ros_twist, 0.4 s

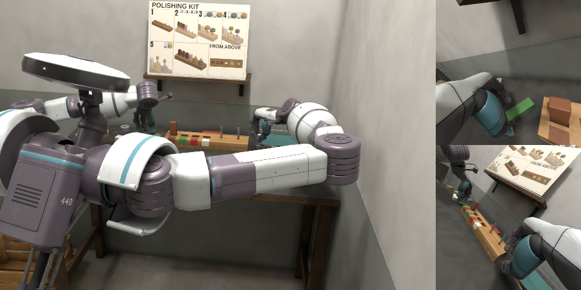R 882 -249 909, 24 29 -93, 60 71 38, 25, tips 21 35 153, 30 80 155, 5 81 154. L 814 234 861, 15 -6 -99, -51 -86 -3, 48, tips 21 -23 153, 30 -92 154, 5 -92 154. Base. Camera -619 -655 1582, 84 33 -43, 37 -93 3

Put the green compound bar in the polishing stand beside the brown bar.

right_twist: {linear: {x: 0.000, y: 0.000, z: 0.000}, angular: {x: 0.00, y: 0.00, z: 0.00}}
right_gripper: {position: 0.025}
right_thumb: {thumb_x: 0.000, thumb_y: 0.000, thumb_z: 0.000}
right_index: {index_x: 0.000, index_y: 0.000, index_z: 0.000}
right_middle: {middle_x: 0.000, middle_y: 0.000, middle_z: 0.000}
left_twist: {linear: {x: 0.015, y: 0.011, z: -0.019}, angular: {x: -0.13, y: -0.13, z: 0.33}}
left_gripper: {position: 0.049}
left_thumb: {thumb_x: 0.000, thumb_y: 0.000, thumb_z: 0.000}
left_index: {index_x: 0.000, index_y: 0.000, index_z: 0.000}
left_middle: {middle_x: 0.000, middle_y: 0.000, middle_z: 0.000}
cmd_vel: {linear: {x: 0.000, y: 0.000}, angular: {z: 0.000}}
